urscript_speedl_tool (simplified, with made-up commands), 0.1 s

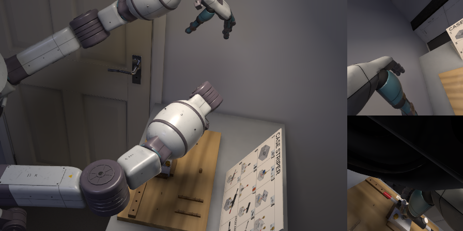R 29 991 1043, -4 100 2, -100 -4 5, 18, tips 22 39 153, 33 77 155, 8 77 154. L 167 681 1334, -21 93 30, -97 -16 -21, 119, tips 21 14 152, 30 -130 154, 6 -130 154. Base. Camera 1157, 4 63 78, 100 -6 0

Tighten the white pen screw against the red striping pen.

right: speedl(in_tool([0.000, 0.000, 0.000, 0.00, 0.00, 0.00]), a=5)
right: rq_move(216)
right: set_thumb([0.000, 0.000, 0.000])
right: set_index([0.000, 0.000, 0.000])
right: set_middle([0.000, 0.000, 0.000])
left: speedl(in_tool([0.000, 0.000, 0.000, 0.00, 0.00, 0.00]), a=5)
left: rq_move(0)
left: set_thumb([0.000, 0.000, 0.000])
left: set_index([0.000, 0.000, 0.000])
left: set_middle([0.000, 0.000, 0.000])
set_base([0.000, 0.000, 0.00])
